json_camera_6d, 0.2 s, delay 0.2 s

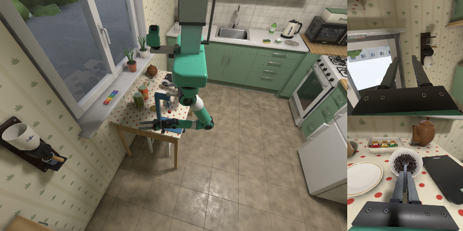R -47 -358 1822, -75 -10 65, 56 -62 55, 8. L -238 75 1124, -99 7 7, 1 75 -67, 38. Base. Camera 1174, 0 -67 -75
{"right": {"position": [-0.047, -0.358, 1.822], "rotation": [-0.352, -0.778, -0.521, 0.560, -0.620, 0.549], "gripper": 0.008}, "left": {"position": [-0.238, 0.075, 1.124], "rotation": [0.103, 0.661, 0.743, 0.007, 0.747, -0.665], "gripper": 0.038}, "base": [0.000, 0.000, 0.000]}

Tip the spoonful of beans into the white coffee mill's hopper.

{"right": {"position": [-0.047, -0.360, 1.821], "rotation": [-0.287, -0.764, -0.578, 0.561, -0.623, 0.545], "gripper": 0.000}, "left": {"position": [-0.238, 0.076, 1.124], "rotation": [0.103, 0.661, 0.743, 0.007, 0.747, -0.665], "gripper": 0.038}, "base": [0.000, 0.000, 0.000]}
